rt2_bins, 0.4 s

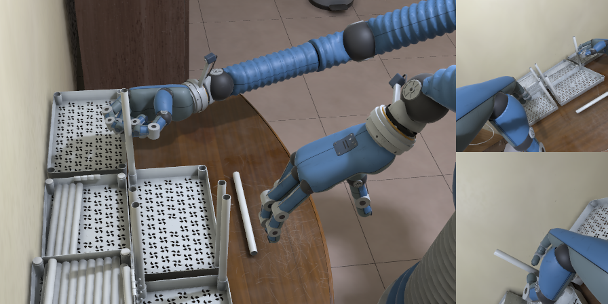R 992 -215 852, 42 91 0, 90 -42 -8, 11, tips 30 48 176, 32 100 178, 11 69 111, -19 66 97. L 646 219 993, 0 0 -100, -100 0 0, 154, tips 27 17 196, 37 -167 198, 7 -168 200, -22 -169 194. Camera 989 1123 1978, -13 -73 -67, -99 15 4

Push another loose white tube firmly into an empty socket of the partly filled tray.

0 112 116 166 126 125 129 238 128 129 128 128 128 128 127 129 132 128 127 133 128 128 128 128 128 128 0 128 128 128 128 128 128 128 128 128 128 128 128
